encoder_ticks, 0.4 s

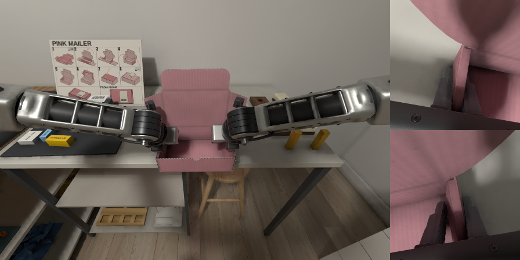R joints 100 31 -116 111 -130 66 -86, 514 -108 812, 60 -2 -80, 0 -100 2, 24. L joints 97 31 -114 109 -130 65 -87, 515 101 801, 59 -1 -81, -1 -100 1, 9. Torso joints 297. Base. Head 0 40. Camera 124 -1 1180, 77 -1 -64, -1 -100 0
3184,2402,730,3307,573,2797,1066,24,3151,2404,750,3292,565,2784,1056,9,297,0,0,2048,2044,2501

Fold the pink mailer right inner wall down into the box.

3183,2398,728,3301,573,2804,1062,0,3144,2407,742,3294,541,2783,1064,0,297,0,0,2048,2044,2501
